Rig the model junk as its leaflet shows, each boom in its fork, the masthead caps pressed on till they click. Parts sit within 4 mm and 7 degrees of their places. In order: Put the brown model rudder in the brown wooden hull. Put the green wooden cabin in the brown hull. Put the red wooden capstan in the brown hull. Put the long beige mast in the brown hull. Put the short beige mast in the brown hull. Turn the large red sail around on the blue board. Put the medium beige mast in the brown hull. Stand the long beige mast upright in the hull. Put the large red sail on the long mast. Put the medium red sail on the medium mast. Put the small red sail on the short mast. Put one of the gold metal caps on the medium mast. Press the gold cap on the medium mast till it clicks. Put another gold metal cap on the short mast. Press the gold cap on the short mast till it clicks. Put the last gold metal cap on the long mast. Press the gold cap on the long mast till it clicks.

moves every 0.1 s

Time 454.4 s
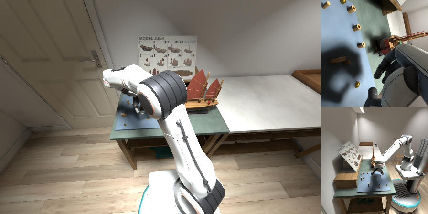C546 R478639376525586456585502552012t524543654i525591657m509562605r486557594l470555585e499543311 E492547

R500499499498483498500
R500499499499483498500
R500500499499482498500
R500499499499482498500
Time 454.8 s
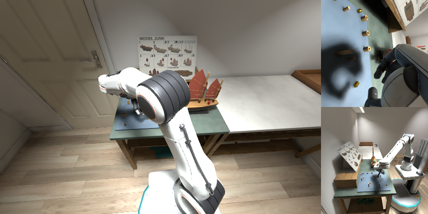C546 R479639377539584462568502573012t524543654i525591657m509562605r486557594l470555585e500540306 E492547

R500499499499483498500
R500500498499483498500
R501500498499483498500
R501500498499483498500
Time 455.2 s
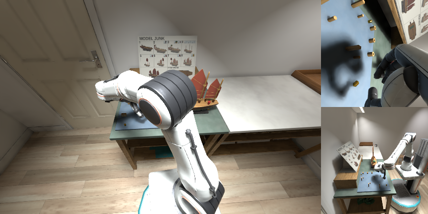C546 R479640377551581471546502589012t524543654i525591657m509562605r486557594l470555585e502537301 E492547

R501500499499483497500
R500501498500483497500
R500501498500483497500
R501501497500483497500
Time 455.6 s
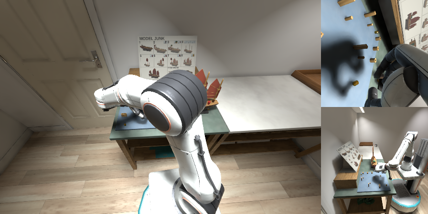C546 R479640377562577485522501598012t524543654i525591657m509562605r486557594l470555585e504534296 E492547

R501501497500483497500
R502501498500483497500
R502502498500482497500
R502502497501482497500
